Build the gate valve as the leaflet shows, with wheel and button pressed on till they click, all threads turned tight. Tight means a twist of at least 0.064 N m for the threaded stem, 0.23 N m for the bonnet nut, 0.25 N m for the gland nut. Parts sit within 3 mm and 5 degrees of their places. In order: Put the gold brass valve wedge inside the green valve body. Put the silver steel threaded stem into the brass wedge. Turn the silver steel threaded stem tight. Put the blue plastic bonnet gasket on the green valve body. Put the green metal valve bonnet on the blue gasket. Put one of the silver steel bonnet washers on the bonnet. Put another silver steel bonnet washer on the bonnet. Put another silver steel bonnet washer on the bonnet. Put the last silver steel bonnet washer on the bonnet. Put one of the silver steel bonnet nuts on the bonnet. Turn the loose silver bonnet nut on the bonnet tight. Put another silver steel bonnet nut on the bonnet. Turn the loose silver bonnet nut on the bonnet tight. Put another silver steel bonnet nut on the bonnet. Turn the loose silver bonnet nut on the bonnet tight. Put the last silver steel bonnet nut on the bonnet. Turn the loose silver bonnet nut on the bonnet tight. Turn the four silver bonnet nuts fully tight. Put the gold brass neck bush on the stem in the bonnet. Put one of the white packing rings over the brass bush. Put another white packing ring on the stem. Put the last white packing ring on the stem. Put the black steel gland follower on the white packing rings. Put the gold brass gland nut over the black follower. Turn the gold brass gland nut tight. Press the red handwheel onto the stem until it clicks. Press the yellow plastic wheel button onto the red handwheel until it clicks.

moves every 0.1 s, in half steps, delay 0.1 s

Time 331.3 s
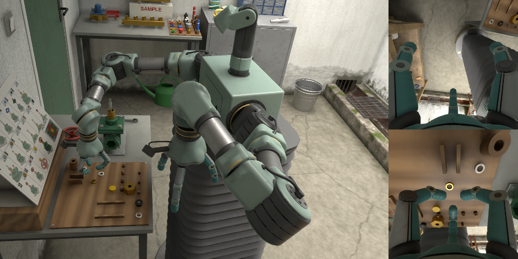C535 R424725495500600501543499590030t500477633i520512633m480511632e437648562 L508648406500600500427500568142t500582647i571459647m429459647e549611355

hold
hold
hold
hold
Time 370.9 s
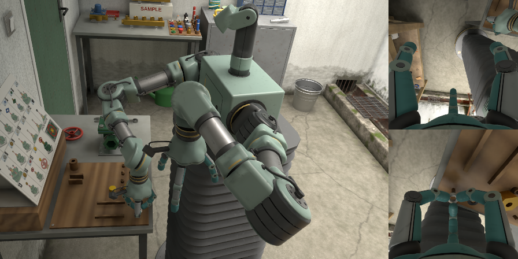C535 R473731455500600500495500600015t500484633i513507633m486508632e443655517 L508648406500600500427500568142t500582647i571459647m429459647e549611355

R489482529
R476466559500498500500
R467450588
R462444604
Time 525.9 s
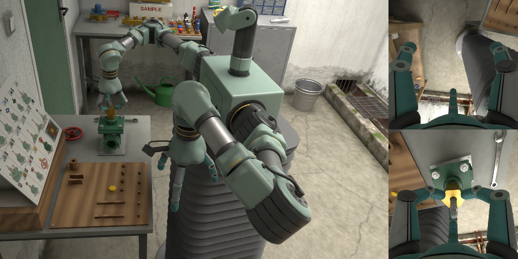C535 R430694558497600501566501575033t500475633i522512633m479512632e468629618 L507648407500600500427500568142t500582647i571459647m429459647e549611355

R503498501498544501500
R503498501498544501500
R503498501498544501500
R503498501498546501500
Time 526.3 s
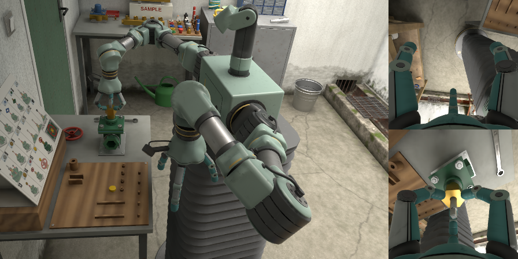C535 R430694558497600501584502554033t500475633i522511633m479512632e469630618 L507648407500600500427500568142t500582647i571459647m429459647e549611355

R503498501498546501500
R503498501498546501500
R503498501498544501500
R503498501499542503500
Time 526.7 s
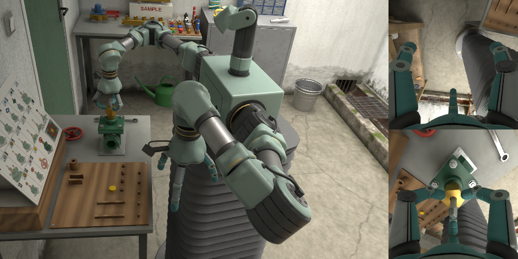C535 R430694558497600501596502529033t500475633i522511633m479512632e469630618 L507648407500600500427500568142t500582647i571459647m429459647e549611355

R503498501499528503500
hold
R503498501500504500500
Ri479494486m516492491
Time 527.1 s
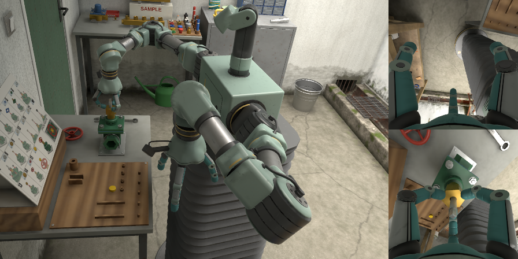C535 R430694558497600501599503517033t500475633i522511633m479512632e469631618 L507648407500600500427500568142t500582647i571459647m429459647e549611355

hold
R503498501498502501500t500516489i476491482m520489487
R503498501498516501500t500524482i468486469m530484475
R503498501499530503500t500528477i465484461m533482467
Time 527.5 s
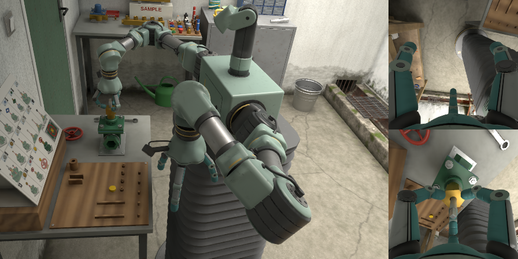C535 R430694558497600501599503514033t500475633i522512633m479512632e469631618 L507648407500600500427500568142t500582647i571459647m429459647e549611355

R503498501499540503500m534481467
R503498501498544501500i464483461
R503498501498544501500
R503498501500544500500t500527476
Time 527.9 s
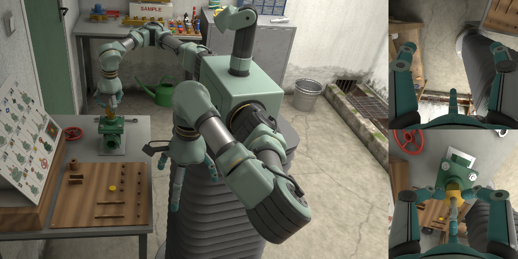C535 R430694558496600501600504492033t500476633i522512633m479512632e469632618 L507648407500600500427500568142t500582647i571459647m429459647e549611355

R504498500500544500500
R504498500500544500500
R504498500498544501500
R504498500498544501500e496498498
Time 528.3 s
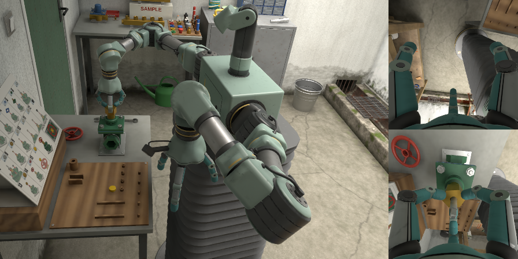C535 R430694558497600501594504465033t500476633i522512633m479513632e469632618 L507648407500600500427500568142t500582647i571459647m429459647e549611355

R504498500498546501500
R504498500498546501500
R504498500498546501500
R503498501498544501500
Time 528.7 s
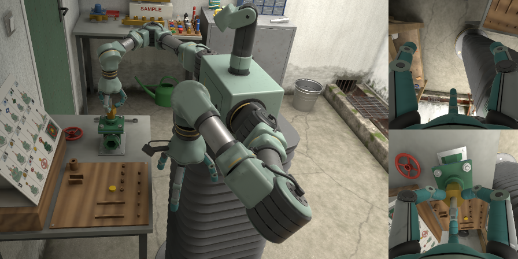C535 R430694558497600501579503438033t500476633i523512633m480513633e469632618 L507648407500600500427500568142t500582647i571459647m429459647e549611355

R503498501500536500500
R503498501500526500500
R504500500500518500500
R504500500498516501500
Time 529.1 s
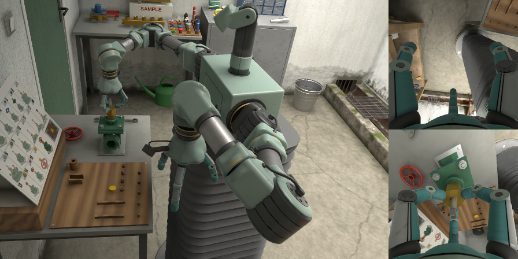C535 R430694558497600501568503426033t500476633i523511633m480513633e469633618 L507648407500600500427500568142t500582647i571459647m429459647e549611355

R504498500498516501500i462485461m533479466
R504498500500518500500
R504500500500518500500
R502498499500496500500
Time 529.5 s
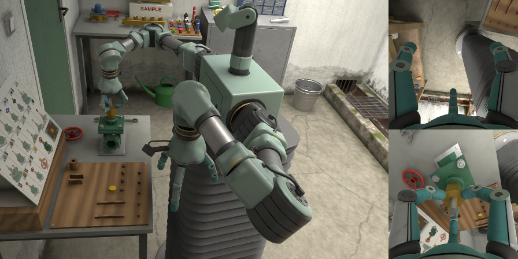C535 R430694558497600501560503420033t500476633i523511633m480513633e469633618 L507648407500600500427500568142t500582647i571459647m429459647e549611355

hold
hold
hold
R502498499m533479465
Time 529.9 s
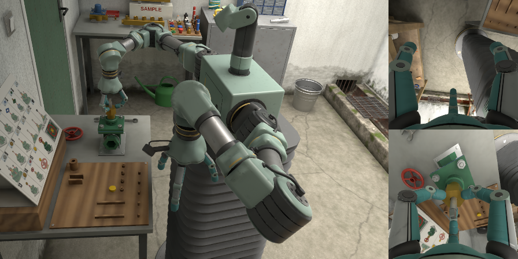C535 R430694559497600501563503423033t500476633i522512633m479513633e469633618 L508648407500600500427500568142t500582647i571459647m429459647e549611355

R502498499500504500500
R502498499500514500500
R502498499500522500500
R502498499500528500500
R502498499500526500500
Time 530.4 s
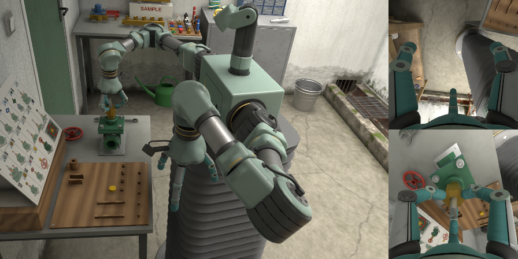C535 R430694559497600501556502417033t500476633i523511633m480513633e469634618 L507648407500600500427500568142t500582647i571459647m429459647e549611355

hold
Ri461486460
hold
hold
Rt500517488i473490480m522485483
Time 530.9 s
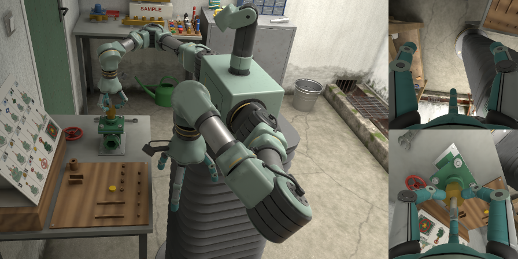C535 R430694559497600501551502414033t500476633i523511633m480513633e469634618 L507648407500600500427500568142t500582647i571459647m429459647e549611355

Rt500502499i496499499m503498499
Rt500499500i501500500m499500500
R503498501501504502500t500497500i502502500m498501500
Rt500496499i503503500m496502500
R503498501t500492500i506505501m493504500
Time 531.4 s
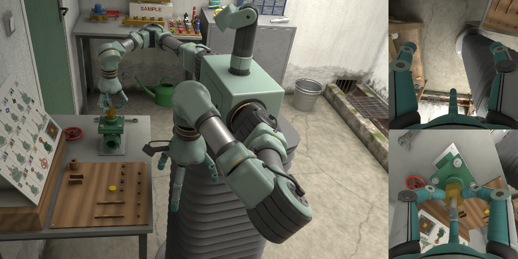C535 R430694558497600501549503413035t500475633i524511633m480514633e469634618 L507648407500600500427500568142t500582647i571459647m429459647e549611355

Rt500493500i505505501m493503500
Ri503503500
Rm497500500
Ri500501500
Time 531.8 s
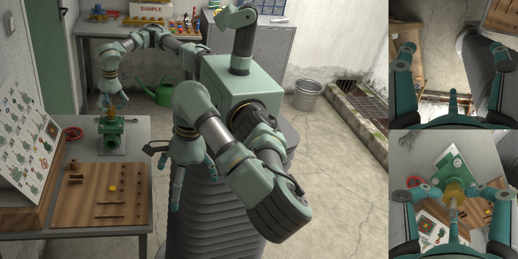C535 R430694558496600501549503413049t500467633i529516634m473517633e469634618 L507648407500600500427500568142t500582647i571459647m429459647e549611355

R502482499t500508499i493497499m506496499
R502448499t500513499i489494499m510494499
R504418502500496500500t500511500
R510408510500490500500i495497500m504497500
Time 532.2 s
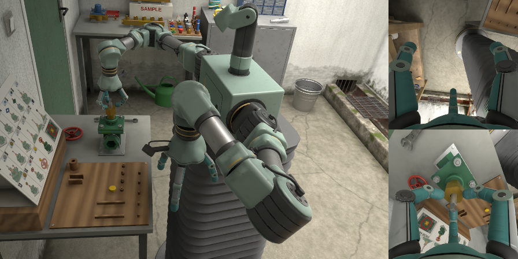C535 R430687558496600501549503413030t500477632i520512633m480512632e469631618 L507648407500600500427500568142t500582647i571459647m429459647e549611355

R518426520499480498500t500504500i496498500m504497500
R525462527499468498500t500505497i493496496m507496496
R530494533501460497500t500500499i498499500m502499500
R531514535502456499500t500504498i492496496m507496496
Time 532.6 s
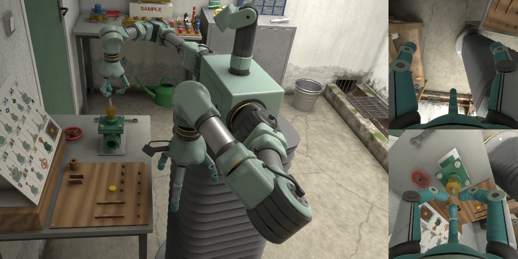C535 R433678562497600500561502421020t500482631i515509631m484509631e471628620 L508648407500600500427500568142t500582647i571459647m429459647e549611355

R531520535502456499500t500510494i486492490m514492490
R528526533502456499500t500500501i499499500m501499500
R527530531501456497500i506503504m495503504
R524534526501454497500
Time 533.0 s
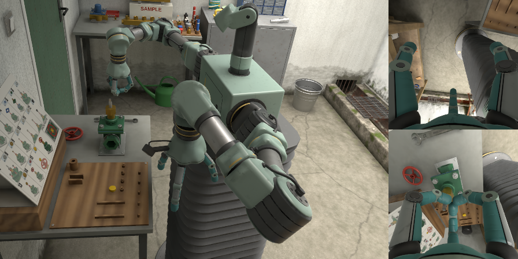C535 R438683569498600501582502443011t500484631i511505629m489506629e480630626 L507648407500600500427500568142t500582647i571459647m429459647e549611355

R522538522501454497500t500497502
R517542518502454499500
R513544515500456500500
R511544512500456500500
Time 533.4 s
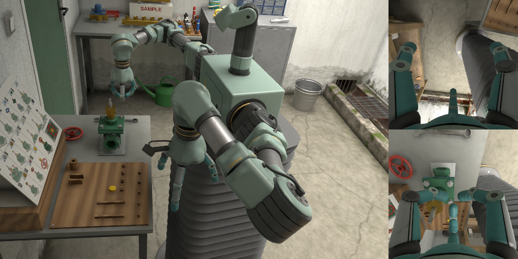C535 R441690572499600501595501469021t500481633i516509632m484509632e484632628 L507648407500600500427500568142t500582647i571459647m429459647e549611355

R508544507499456498500
R505544502499456498500
R498544497500458500500
R490544487500462500500
